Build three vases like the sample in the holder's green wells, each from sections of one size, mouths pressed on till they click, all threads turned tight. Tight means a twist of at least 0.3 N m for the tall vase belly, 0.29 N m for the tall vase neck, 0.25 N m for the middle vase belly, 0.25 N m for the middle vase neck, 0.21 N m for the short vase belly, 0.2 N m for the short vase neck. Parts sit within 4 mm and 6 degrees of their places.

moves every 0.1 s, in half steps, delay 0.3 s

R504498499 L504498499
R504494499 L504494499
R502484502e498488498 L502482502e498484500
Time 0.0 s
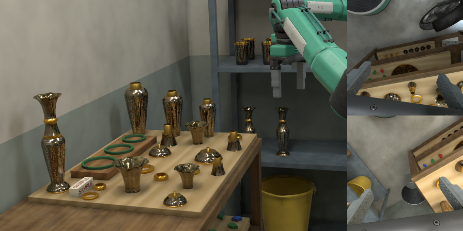C514 R591586712501600500434501425110e669542762 L573582608500600500434500425110e596568527

R502470502e498472498 L502468502e498468500
R504456501e498460498 L504456501e500456500
R504446499e497454496 L506448499e498450500
R504442499e497450494 L504442499e496448503
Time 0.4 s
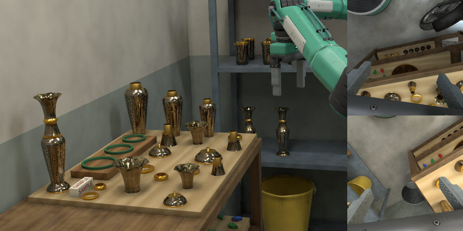C514 R591583713501600500434501425110e669538762 L572578608500600500434500425110e595564528

R504452499e497458496 L502452500e496454503
R502458502e498462498 L502458500e498458500
R502456502e497460496 L502456502e498456500
R504462499e497464496 L504460501e498460500
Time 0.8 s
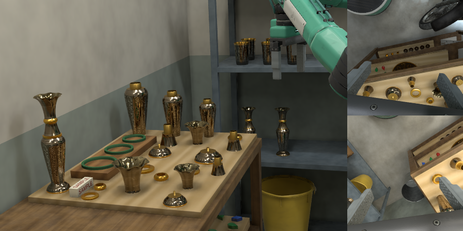C514 R591573712501600500434501425110e669530762 L573568608500600500434500425110e595557528

R504464499e497468496 L504462499e498464500
R504464499e498470498 L504464499e500468500
R504462499e498464498 L504464499e500462500
R504462501e498462498 L504460501e500460500
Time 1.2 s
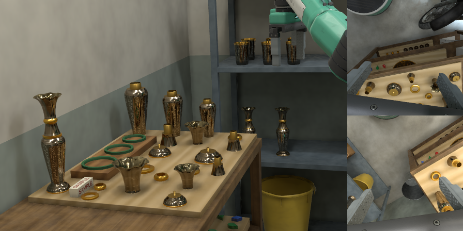C514 R591564712501600500434501425110e670520762 L573559608500600500434500425110e595546528

R504460501e498462498 L504460501e500458500
R502466500e496466499 L502466500e502460498
R502478500e496476499 L502478500e499472496
hold
